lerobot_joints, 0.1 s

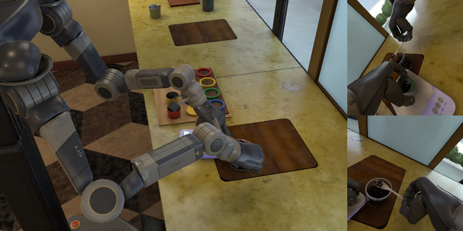R joints 52 54 -79 79 44 -49 33, 618 -225 77, 9 24 -97, 100 -5 8, 0, tips 18 35 106, 19 54 108, 5 34 96, -10 42 59, -22 40 53. L joints -18 34 -15 73 13 -69 -7, 545 -70 54, 0 0 -100, -77 63 0, 65, tips 15 -7 125, 24 -87 126, 6 -87 126, -10 -40 66, -21 -39 59. Torso joints 703. Base. Camera 332 -929 887, 8 77 -63, 99 -14 -5
{"right_j1.pos": 51.9, "right_j2.pos": 53.8, "right_j3.pos": -78.9, "right_j4.pos": 78.7, "right_j5.pos": 44.0, "right_j6.pos": -49.0, "right_j7.pos": 32.7, "right_grip.pos": 0, "right_thumb_x.pos": 18.0, "right_thumb_y.pos": 35.4, "right_thumb_z.pos": 106.3, "right_index_x.pos": 19.1, "right_index_y.pos": 54.5, "right_index_z.pos": 108.3, "right_middle_x.pos": 5.4, "right_middle_y.pos": 34.2, "right_middle_z.pos": 96.3, "right_ring_x.pos": -9.7, "right_ring_y.pos": 41.7, "right_ring_z.pos": 58.6, "right_little_x.pos": -21.5, "right_little_y.pos": 40.4, "right_little_z.pos": 53.0, "left_j1.pos": -17.7, "left_j2.pos": 33.9, "left_j3.pos": -14.8, "left_j4.pos": 72.7, "left_j5.pos": 12.9, "left_j6.pos": -68.7, "left_j7.pos": -7.3, "left_grip.pos": 68, "left_thumb_x.pos": 15.1, "left_thumb_y.pos": -6.5, "left_thumb_z.pos": 125.0, "left_index_x.pos": 24.0, "left_index_y.pos": -86.7, "left_index_z.pos": 125.7, "left_middle_x.pos": 6.4, "left_middle_y.pos": -86.7, "left_middle_z.pos": 125.5, "left_ring_x.pos": -9.8, "left_ring_y.pos": -40.0, "left_ring_z.pos": 65.7, "left_little_x.pos": -21.5, "left_little_y.pos": -38.8, "left_little_z.pos": 59.4, "t1.pos": 703.1, "forward.pos": 0.0, "left.pos": 0.0, "turn_left.pos": 0.0}

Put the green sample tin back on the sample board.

{"right_j1.pos": 51.9, "right_j2.pos": 53.8, "right_j3.pos": -78.9, "right_j4.pos": 78.7, "right_j5.pos": 44.0, "right_j6.pos": -49.0, "right_j7.pos": 32.7, "right_grip.pos": 0, "right_thumb_x.pos": 18.4, "right_thumb_y.pos": 39.7, "right_thumb_z.pos": 103.8, "right_index_x.pos": 19.9, "right_index_y.pos": 50.9, "right_index_z.pos": 106.4, "right_middle_x.pos": 5.3, "right_middle_y.pos": 34.2, "right_middle_z.pos": 96.5, "right_ring_x.pos": -9.8, "right_ring_y.pos": 41.9, "right_ring_z.pos": 58.7, "right_little_x.pos": -21.3, "right_little_y.pos": 40.4, "right_little_z.pos": 53.0, "left_j1.pos": -17.7, "left_j2.pos": 33.9, "left_j3.pos": -14.8, "left_j4.pos": 72.7, "left_j5.pos": 12.9, "left_j6.pos": -68.7, "left_j7.pos": -7.3, "left_grip.pos": 63, "left_thumb_x.pos": 15.0, "left_thumb_y.pos": -8.5, "left_thumb_z.pos": 125.0, "left_index_x.pos": 24.0, "left_index_y.pos": -82.7, "left_index_z.pos": 125.7, "left_middle_x.pos": 6.4, "left_middle_y.pos": -81.7, "left_middle_z.pos": 125.6, "left_ring_x.pos": -9.8, "left_ring_y.pos": -39.9, "left_ring_z.pos": 65.7, "left_little_x.pos": -21.3, "left_little_y.pos": -38.9, "left_little_z.pos": 59.5, "t1.pos": 703.1, "forward.pos": -0.1, "left.pos": 0.2, "turn_left.pos": 0.0}
